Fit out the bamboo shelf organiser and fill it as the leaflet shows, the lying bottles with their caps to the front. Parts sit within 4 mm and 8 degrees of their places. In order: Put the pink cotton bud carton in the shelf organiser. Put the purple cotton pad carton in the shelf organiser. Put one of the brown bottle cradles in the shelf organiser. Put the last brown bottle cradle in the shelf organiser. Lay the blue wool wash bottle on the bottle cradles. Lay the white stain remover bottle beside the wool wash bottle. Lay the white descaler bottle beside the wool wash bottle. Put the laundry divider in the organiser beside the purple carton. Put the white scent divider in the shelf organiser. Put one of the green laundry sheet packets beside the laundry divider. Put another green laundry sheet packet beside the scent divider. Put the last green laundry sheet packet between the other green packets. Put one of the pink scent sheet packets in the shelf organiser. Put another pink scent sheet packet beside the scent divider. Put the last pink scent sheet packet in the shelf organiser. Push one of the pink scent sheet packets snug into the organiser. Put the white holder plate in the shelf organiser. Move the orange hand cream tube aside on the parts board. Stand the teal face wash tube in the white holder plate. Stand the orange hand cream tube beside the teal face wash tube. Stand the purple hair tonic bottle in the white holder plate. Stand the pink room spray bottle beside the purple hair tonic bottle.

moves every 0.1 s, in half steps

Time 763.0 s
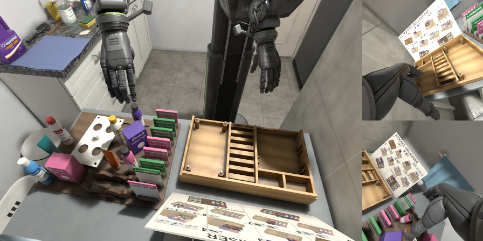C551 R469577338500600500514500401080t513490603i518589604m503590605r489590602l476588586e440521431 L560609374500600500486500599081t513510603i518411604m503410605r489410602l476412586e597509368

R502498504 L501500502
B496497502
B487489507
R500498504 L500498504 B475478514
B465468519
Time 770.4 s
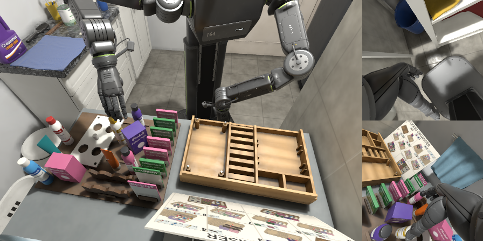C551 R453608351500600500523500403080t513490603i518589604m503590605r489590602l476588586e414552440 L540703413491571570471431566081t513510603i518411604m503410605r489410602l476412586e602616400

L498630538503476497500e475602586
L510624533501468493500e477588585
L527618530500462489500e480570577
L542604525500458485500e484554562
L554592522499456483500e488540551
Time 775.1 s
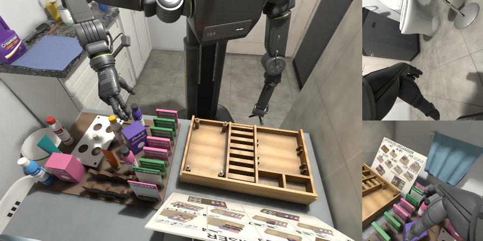C551 R462602346545589498495500400080t513489603i520589604m505590605r492533556l482533550e414555438 L618759466475587542411497454081t513510603i518411604m503410605r489410602l476412586e606647450

R521408425516578365500
R497392411521586348500
R461378399526592330500
R421376393530596315500
R377386393534598298500
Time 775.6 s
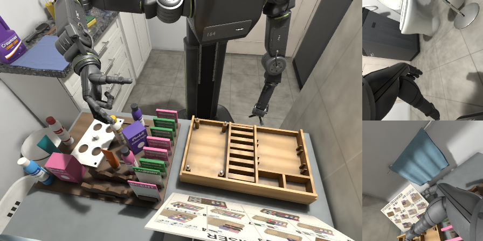C551 R461577325591505459461549422080t513489603i520589604m505590605r492533555l482533550e413559434 L618759465475587542411497454081t513510603i518411604m503410605r489410602l476412586e607647450

R336410401534598285500
R306446416531596273500
R291490436528594266500
R297536460523592259500
R320580480516592258500
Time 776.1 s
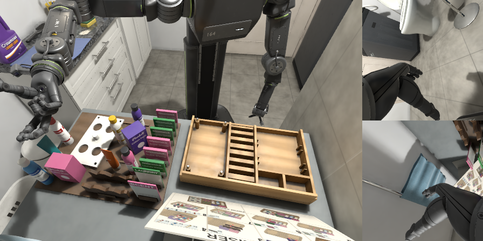C551 R418565305479449417540573445080t513489603i520589604m505590605r492533555l482533550e412565428 L618759465475587542411497454081t513510603i518411604m503410605r489410602l476412586e607647450

R350612498510594265500
R382632512508598279500
R410636519509598303500
R431630522514594327500
R450614520521586352500
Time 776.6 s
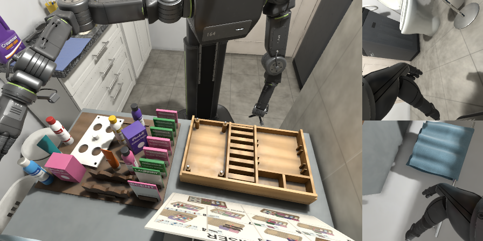C551 R390595307426555461542492409080t513489603i520589604m505590605r492533555l482533550e414570419 L618759465475587542411497454081t513510603i518411604m503410605r489410602l476412586e607647450

R466590517524572373500
R486564513523556391500e522514433
R503536507519542406500e524502436 Le498498496
R514512502513532417500e525494443
R523490498507524429500e524490447
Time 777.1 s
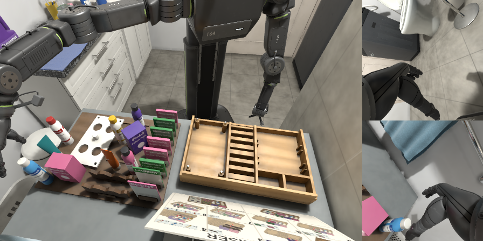C551 R388611310485599496493495400080t513489603i520589604m505590605r492533555l482533550e419572406 L618759465475587542411497454081t513510603i518411604m503410605r489410602l476412586e606647449

R526478495501516440500e522488457 Le507500497
R526474495499512450500e519488465
R522470495497508460500e517488470
R516472497498506470500e515490480
R513480499496502482500
